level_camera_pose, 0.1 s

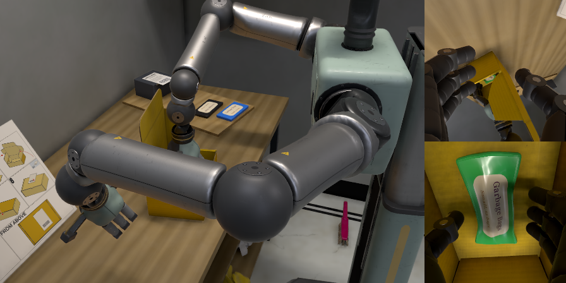R -92 760 982, 0 100 0, 99 0 -16, 72, tips 0 -46 145, 23 44 146, 0 44 147, -23 44 146. L -234 627 699, -1 82 58, -77 -38 52, 45, tips 0 32 145, 23 -30 147, 0 -30 147, -23 -30 147. Base. Camera 799, -1 54 84, 100 2 0
R477690496500600500599500484072t500500500i500500500m500500500r500500500 L441657425499582558423462552045t500500500i500500500m500500500r500500500 B500500500

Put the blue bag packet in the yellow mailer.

R477684495500600500599500484072 L442657425i500501500
